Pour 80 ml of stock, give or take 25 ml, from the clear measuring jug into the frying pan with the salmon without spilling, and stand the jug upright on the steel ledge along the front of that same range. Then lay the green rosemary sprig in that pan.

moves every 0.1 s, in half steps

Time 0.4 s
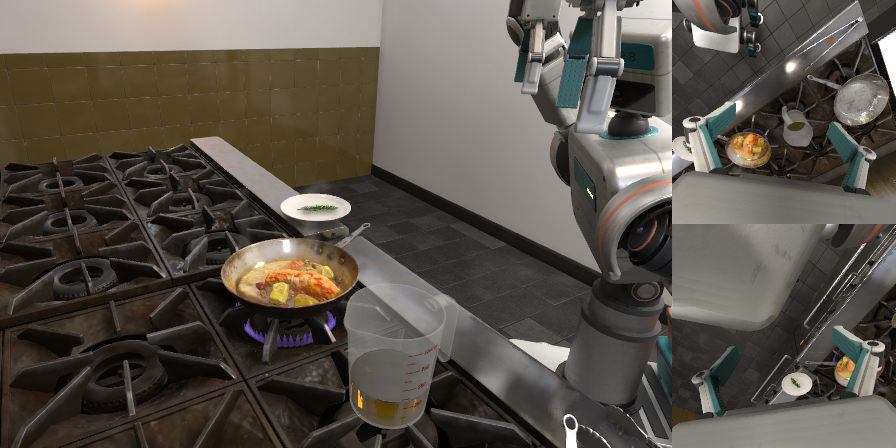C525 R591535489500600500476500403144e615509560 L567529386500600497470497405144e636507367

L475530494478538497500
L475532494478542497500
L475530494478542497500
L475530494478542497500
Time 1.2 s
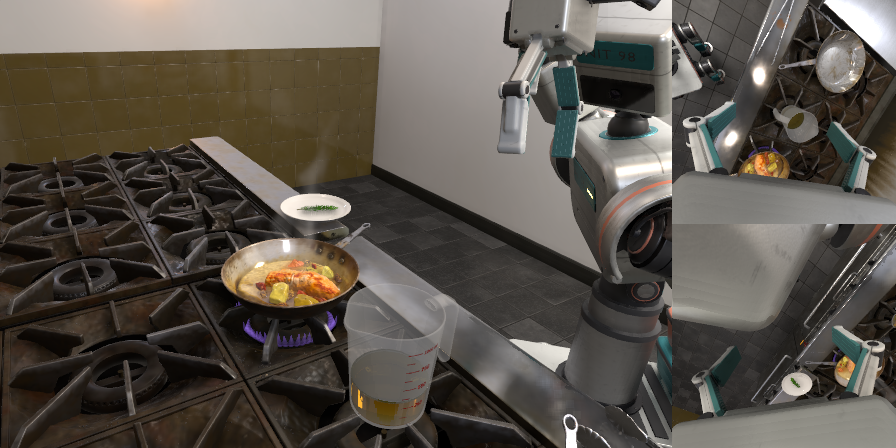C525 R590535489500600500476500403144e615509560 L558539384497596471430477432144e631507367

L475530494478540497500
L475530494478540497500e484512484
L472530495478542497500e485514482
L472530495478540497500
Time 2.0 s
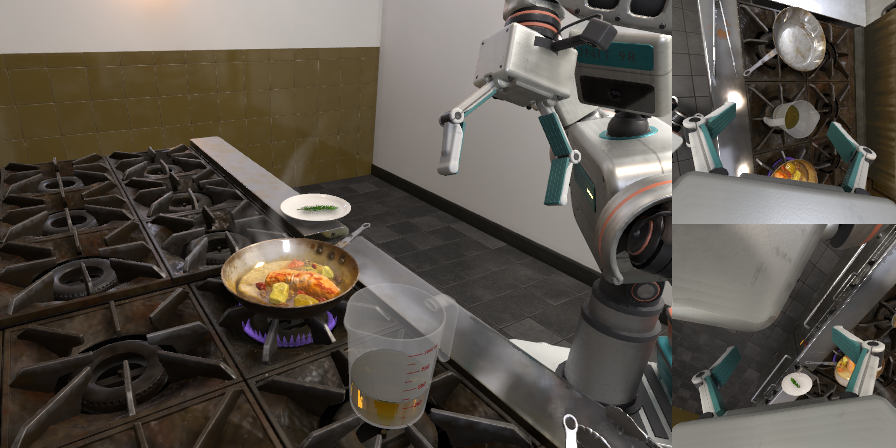C525 R590535489500600500476500403144e615509560 L549550382482586452407469480144e626510363

L472530495480540498500
L472530495478540497500
L473532496478540497500
L473530496478540497500
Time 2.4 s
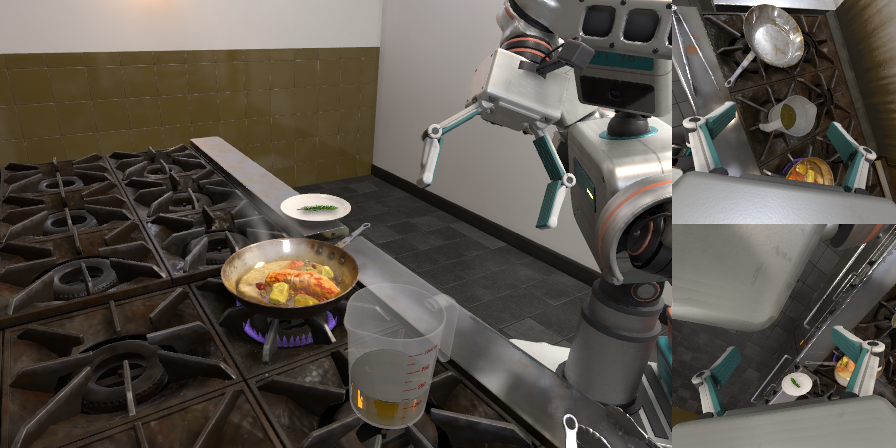C525 R590535489500600500476500403144e615509560 L544555381471580447405470506144e625513361

L473530496478540497500
L473530496478542497500
L473530496478542497500
L473530496478542497500
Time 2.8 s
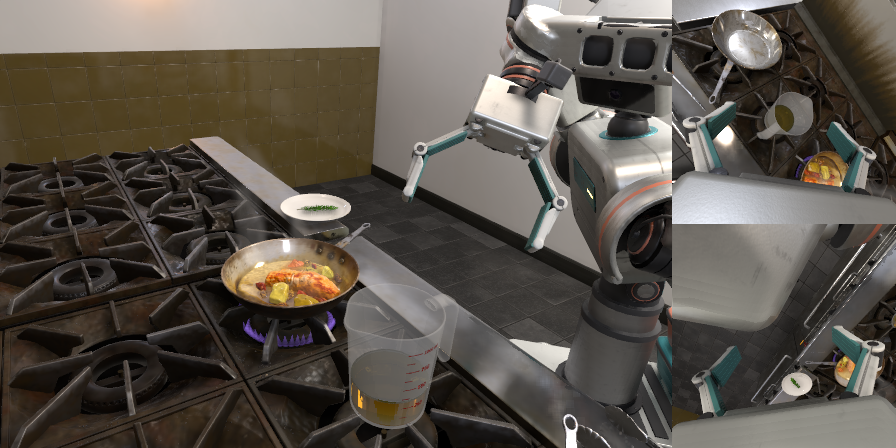C525 R590535489500600500476500403144e615509560 L540560380460573445409474532144e625516357

L472530498478540497500e495530469
L471530497478540497500e496532468
L471532497478540497500
L473534496478540497500
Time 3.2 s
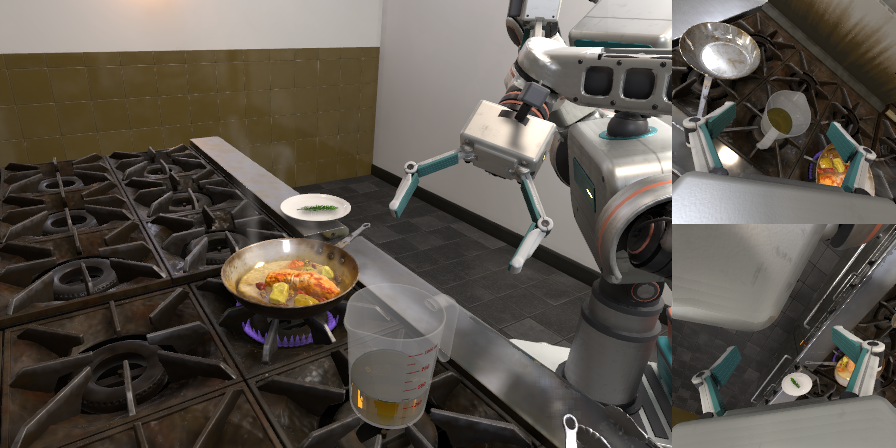C525 R590535489500600500476500403144e615509560 L535565380449567447419482555144e624521352

L477536498480540498500
L480540498478540497500
L481548499478542497500
L484554499478542497500
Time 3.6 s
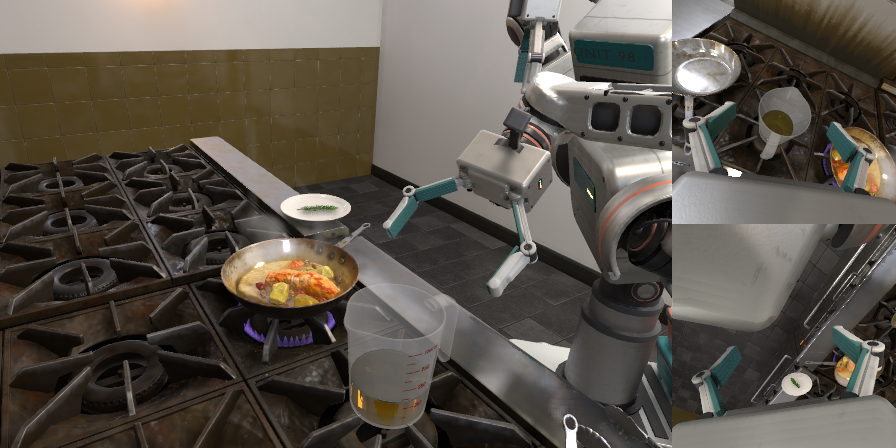C525 R590535489500600500476500403144e615509560 L531572379438562452434492575144e625527346

L488562499478540497500
L494552501482532497500
L496532502
hold
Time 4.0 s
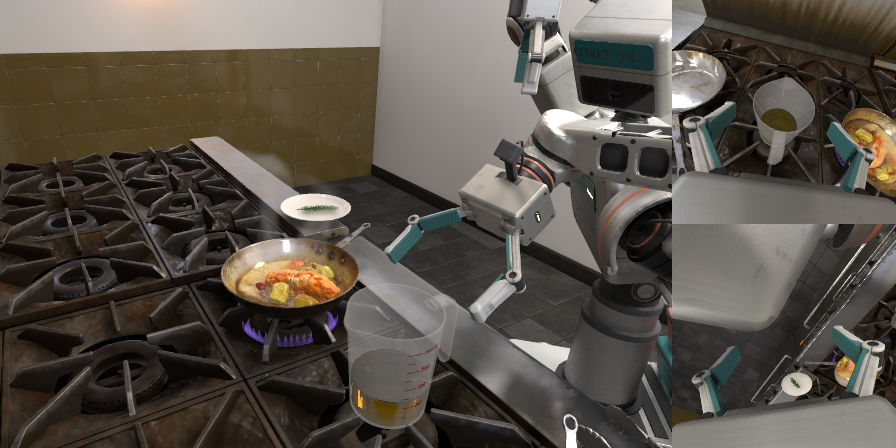C525 R590535489500600500476500403144e615509560 L530580379431558458448500585144e627535341

L499502502
L500502500500500500500
hold
L500500500
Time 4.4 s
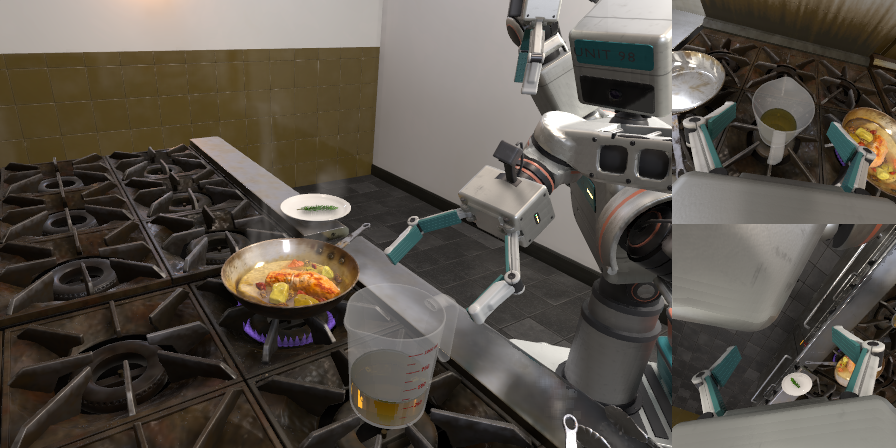C525 R590535489500600500476500403144e615509560 L530580379430558458448500585144e627536340

L498504499
L490526493
L482550487
L474568484
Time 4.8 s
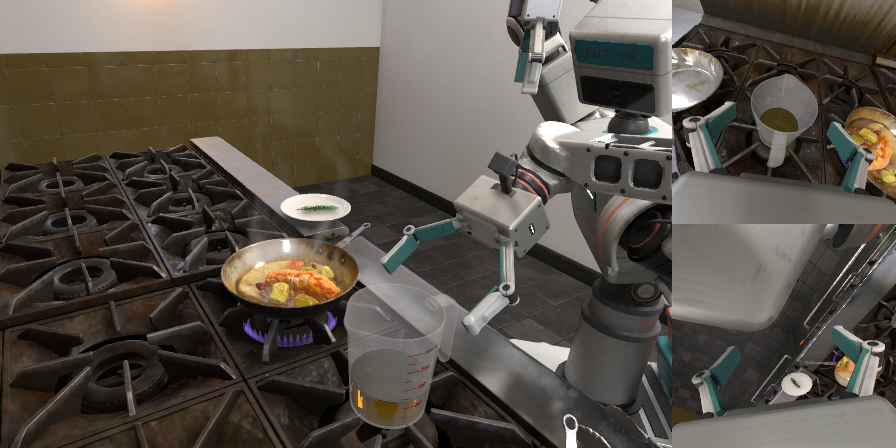C525 R591535490500600500476500403144e615509560 L529583379431558458448500585144e625537340

L471572482
L473568483
L476564486
L479554488
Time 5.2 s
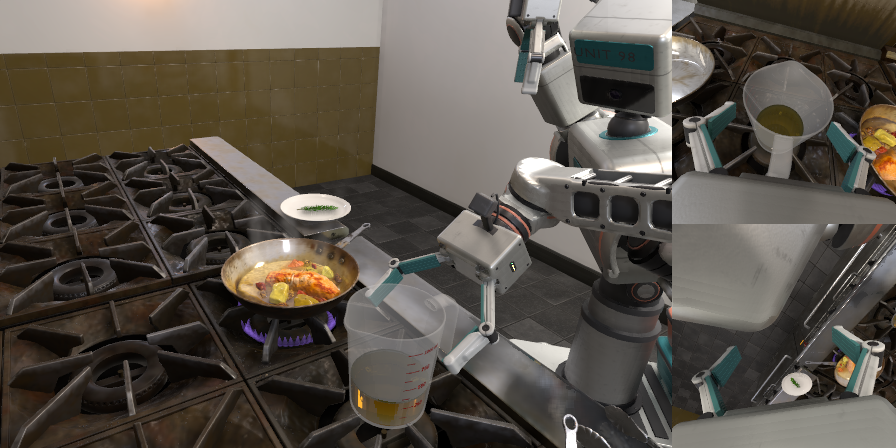C525 R591535489500600500476500403144e615509560 L524596375431558458448500585144e620542338

L482548490
L487540491
L489536492
L493524495
